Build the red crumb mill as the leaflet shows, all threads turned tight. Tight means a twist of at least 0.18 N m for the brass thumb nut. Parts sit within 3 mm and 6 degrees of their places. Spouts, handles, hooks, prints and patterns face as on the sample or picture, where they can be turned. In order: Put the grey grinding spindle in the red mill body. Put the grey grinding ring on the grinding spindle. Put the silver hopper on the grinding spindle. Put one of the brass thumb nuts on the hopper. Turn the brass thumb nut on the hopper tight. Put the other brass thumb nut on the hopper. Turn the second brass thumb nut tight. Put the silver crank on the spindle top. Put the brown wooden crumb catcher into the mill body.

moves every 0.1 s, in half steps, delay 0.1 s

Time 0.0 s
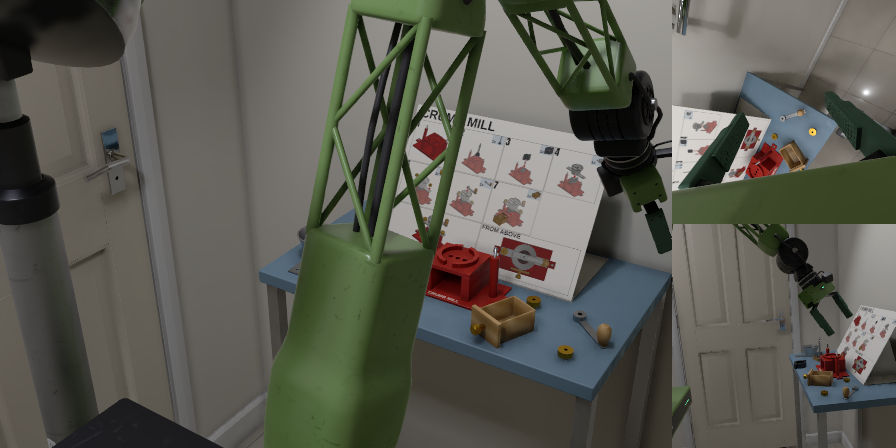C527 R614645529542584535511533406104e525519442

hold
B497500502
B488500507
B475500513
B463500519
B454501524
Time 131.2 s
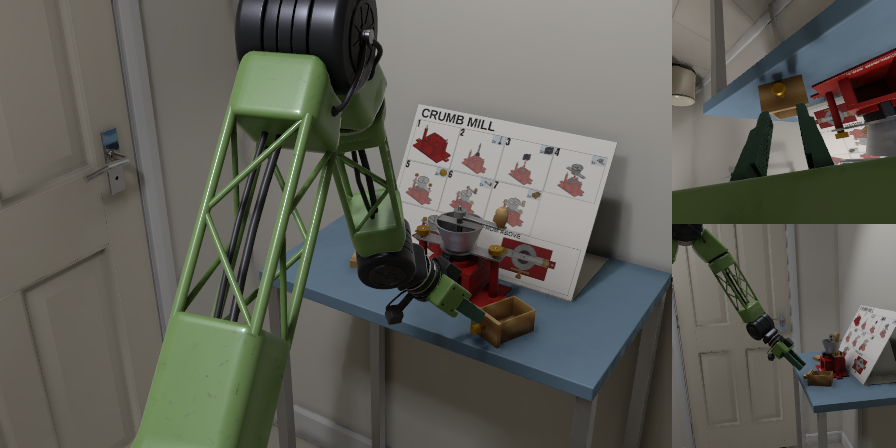C527 R554697547563569536450500587031e493555466

R500500500
hold
hold
R502498499
hold
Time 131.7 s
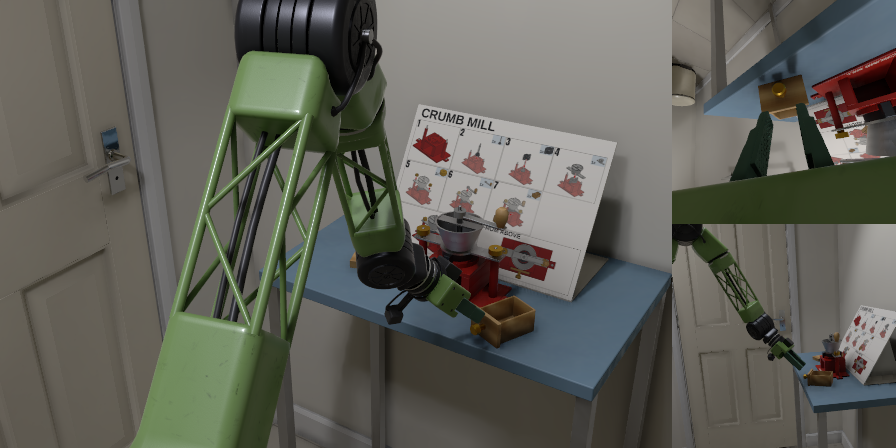C527 R554697547563569535450500587031e493555466

hold
hold
R502514501
R507530504
R512542507
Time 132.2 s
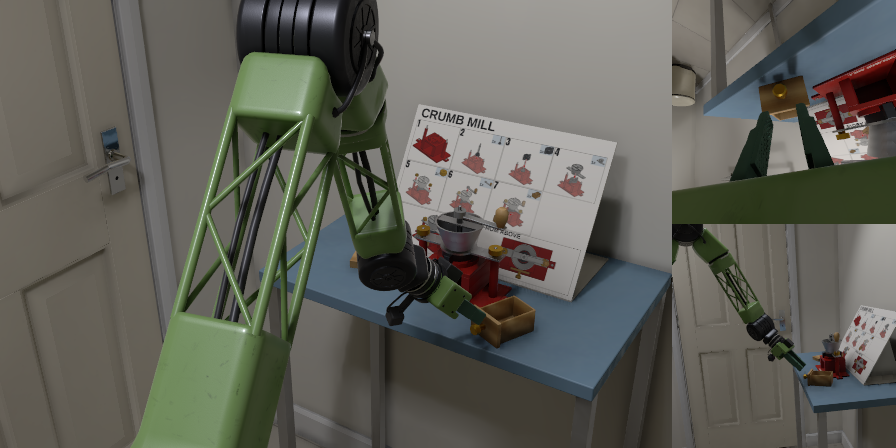C527 R555698547563569536450500587031e493556466

R515544508
R512540507
R507528504
R502512501
hold
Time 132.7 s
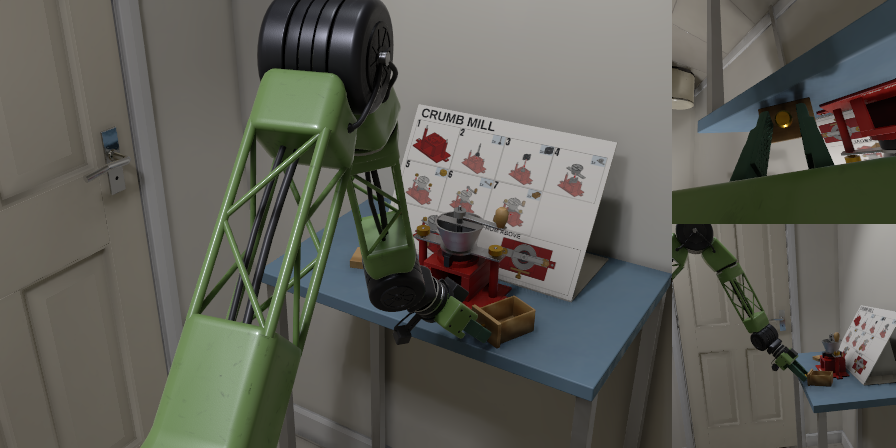C527 R558708549563569535450500587031e497563473

R500500500
R500500500501498502478
hold
R502498499500500500500
hold
hold
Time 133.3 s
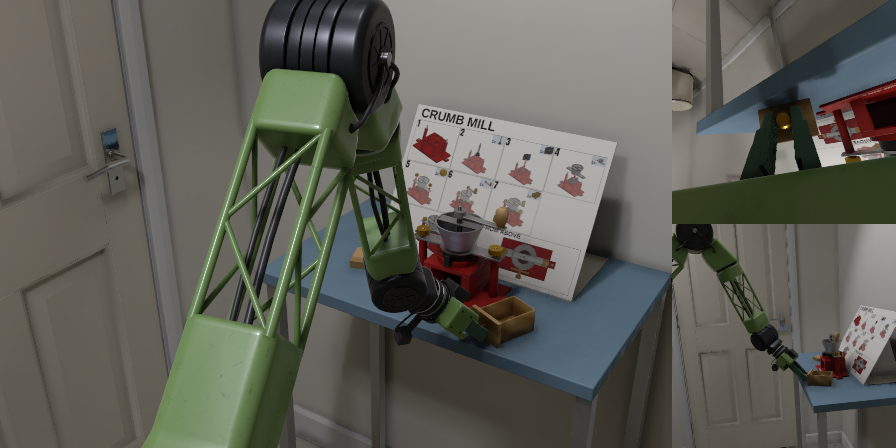C527 R558708549562570536450500587018e498563473

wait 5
R500502500
hold
hold
R491492496
R479484492500498500500
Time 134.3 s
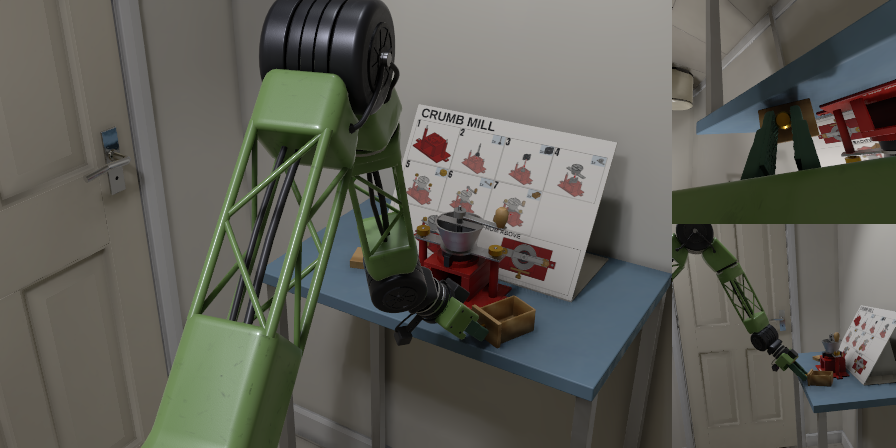C527 R558708549562570536450500587018e498563473

R461476495500490500500
R447478503500482500500
R437486512498474501500
R433496521498470501500
R435504529499468502500
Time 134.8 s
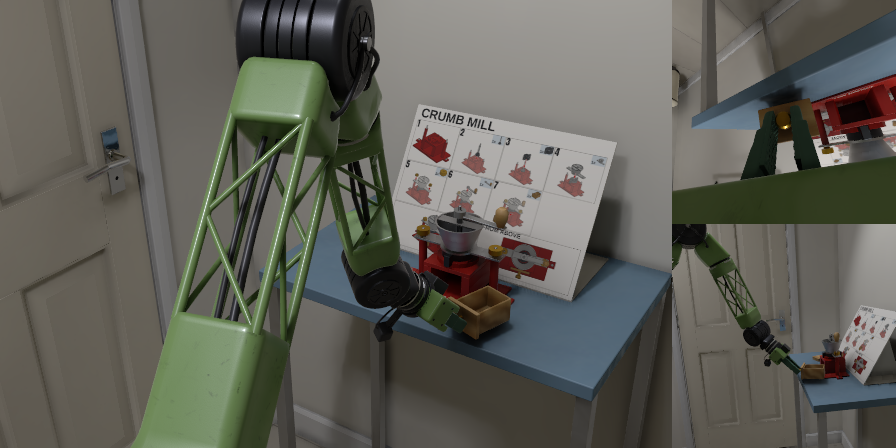C527 R546703549557570543439500579018e492558469

R435508535501468502500
R446510536501470502500
R457512539500476500500
R480508533500486500500
R497504526
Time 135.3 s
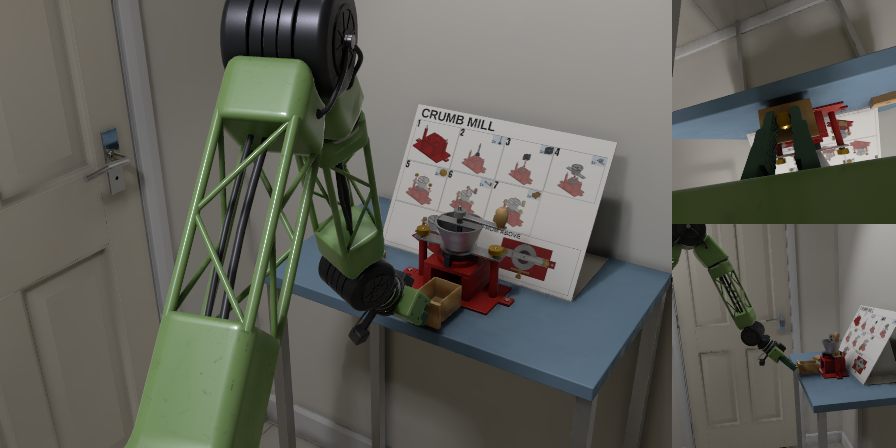C527 R531705558543571556420500560018e488558471

R504500515
hold
hold
hold
R506500507
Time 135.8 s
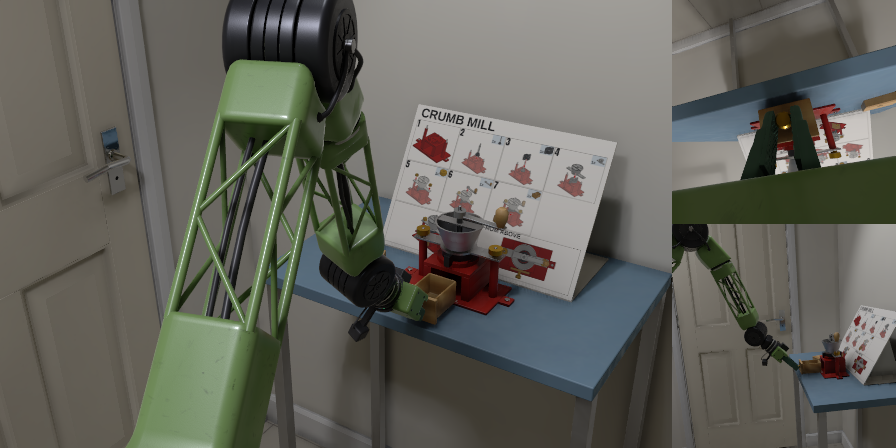C527 R530706562541571557419500558018e488560473

R513498515501498502500
R520500526
R524498533
R529500544
R535500548
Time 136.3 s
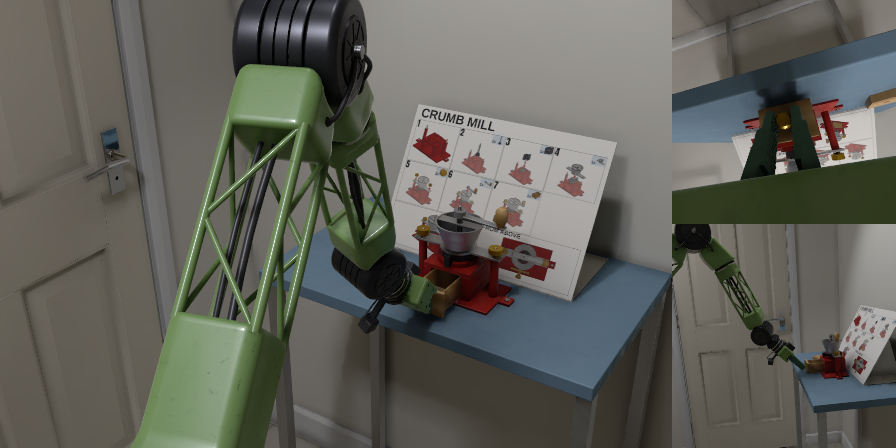C527 R535706568540571558418499558018e490561474

R534504546
R528502540
R519502530
R515502523
R511500518
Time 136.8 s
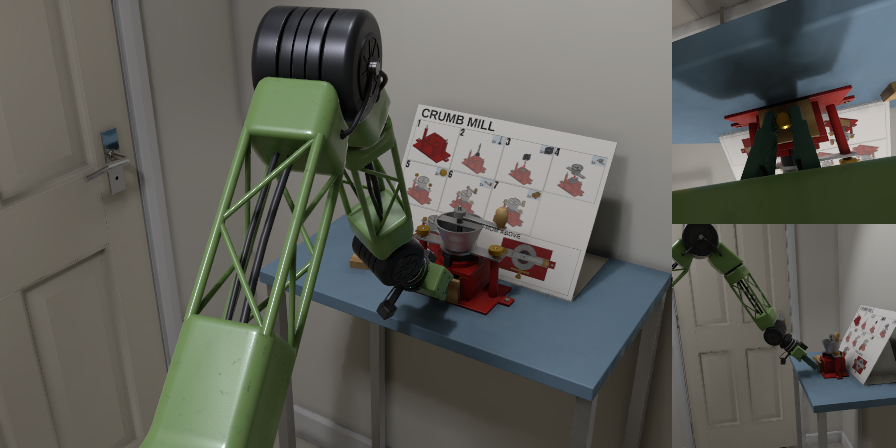C527 R542707579540571558418499558018e495567478

R510500512
hold
hold
R501500502500500500510
hold
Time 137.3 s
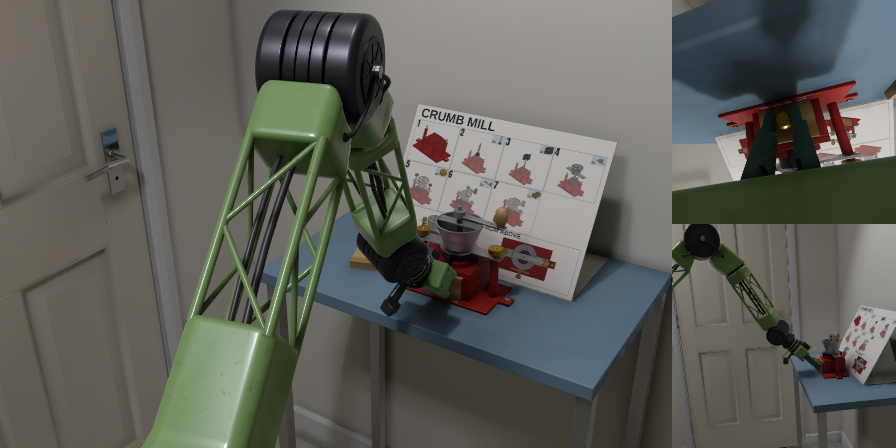C527 R544707581540571558418499558018e496569479

hold
hold
R499498498
R496490493
R490480486
R483464478
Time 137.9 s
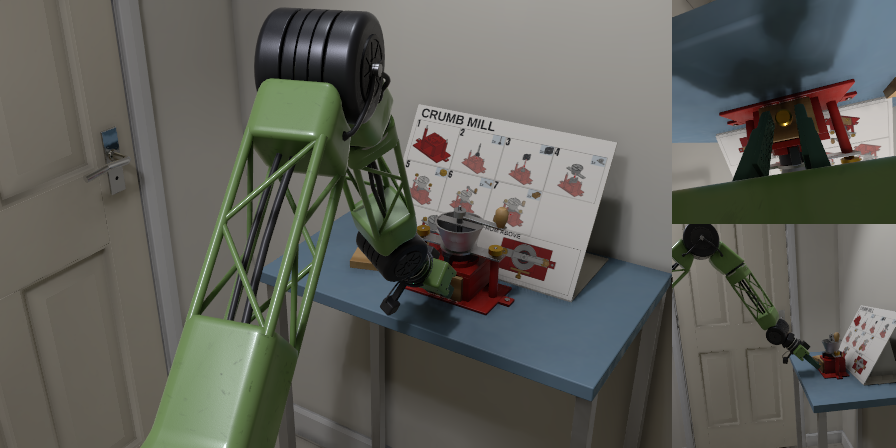C527 R543705580540571558418499558028e495568479

R479452471500500500532
R475438464
R472428462
R471424458
R474428460
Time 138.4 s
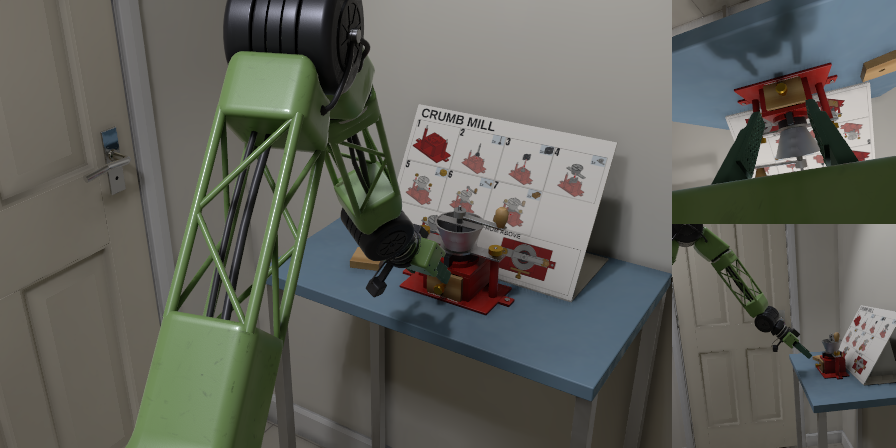C527 R537689571540571558418499557060e489556468

R477438465
R482450472
R486466481
R492476488
R496490495
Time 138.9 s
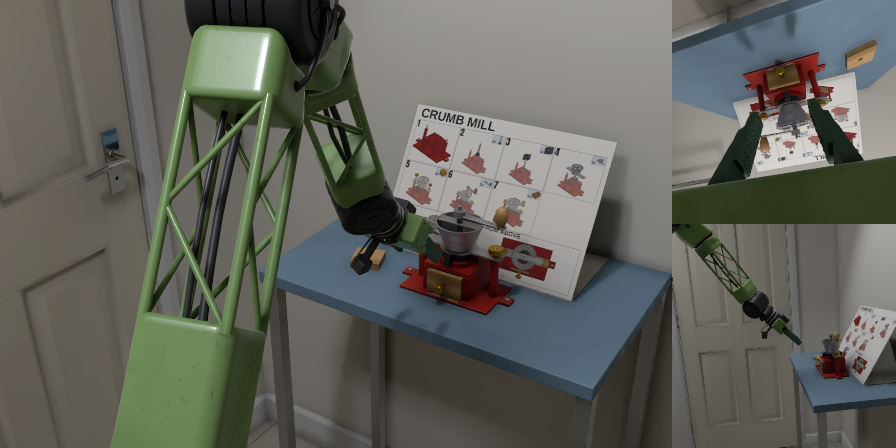C527 R531675563540571558418499557060e483544454

hold
hold
hold
R500498500
hold
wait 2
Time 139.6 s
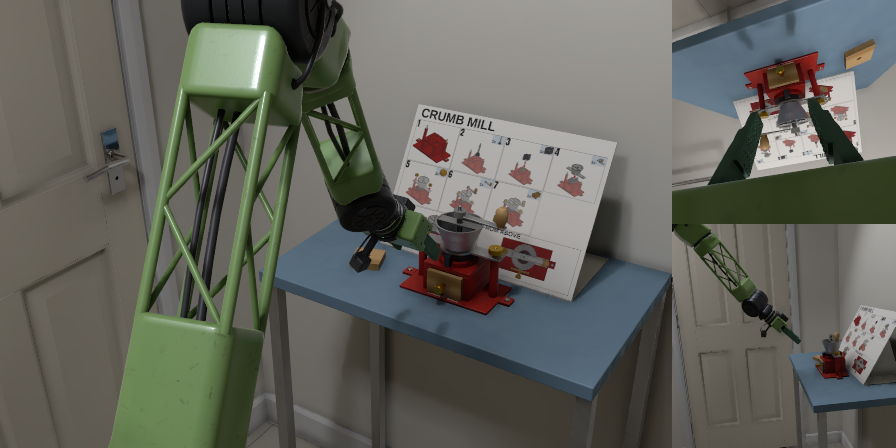C527 R531674563540571558418499558060e483543453

hold
hold
hold
hold
hold
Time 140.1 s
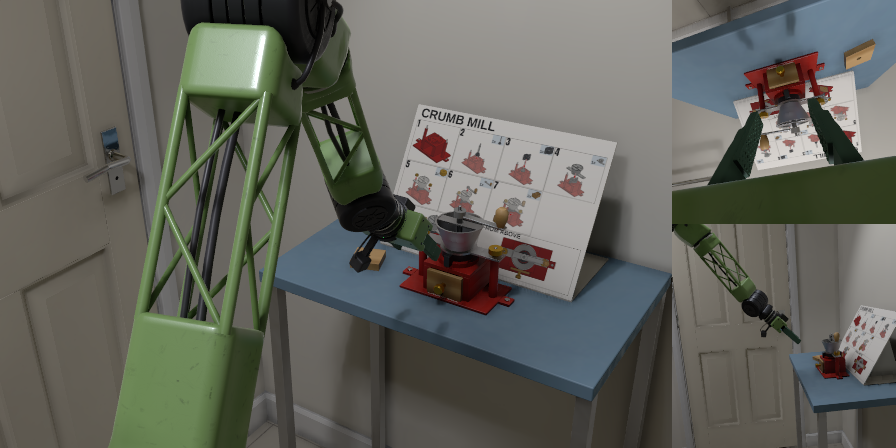C527 R531674563540571558418499558060e483543453

hold
hold
hold
hold
hold
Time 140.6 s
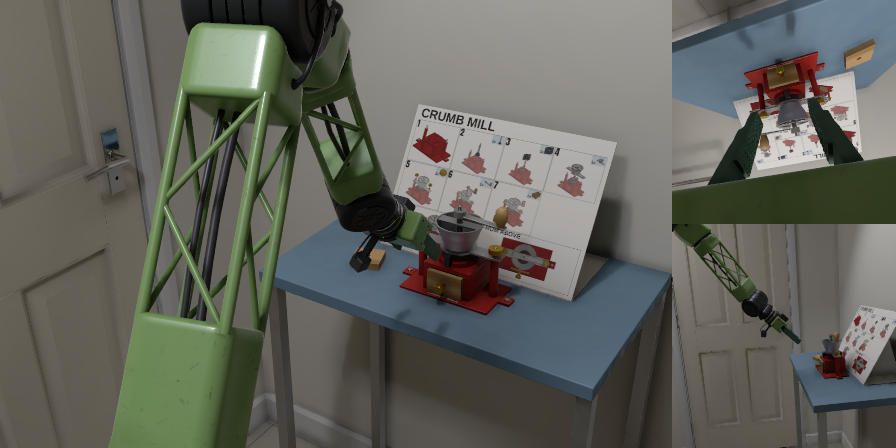C527 R531674563540571558418499558060e483543453

done
